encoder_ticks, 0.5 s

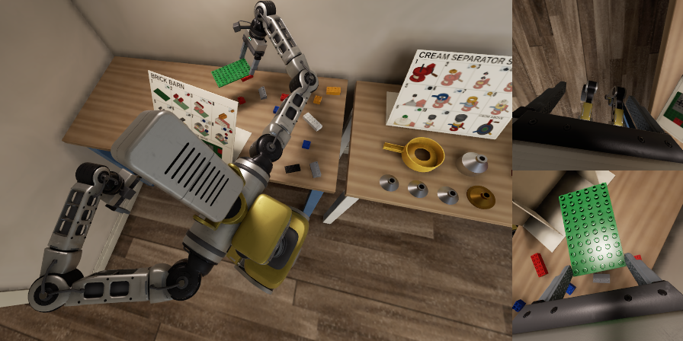R joints 118 91 -87 70 -73 110 -67, 342 -564 201, 27 38 -88, 82 -57 1, 94. L joints 109 37 -87 108 -71 99 -107, 386 121 169, 0 0 -100, 0 -100 0, 110. Torso joints 251. Base. Camera -161 66 907, 28 -29 -92, -85 -51 -10
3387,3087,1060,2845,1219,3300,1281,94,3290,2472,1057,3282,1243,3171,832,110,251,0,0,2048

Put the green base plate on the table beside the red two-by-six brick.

3393,3112,1082,2872,1220,3338,1273,85,3291,2472,1057,3282,1243,3171,832,110,251,0,0,2048
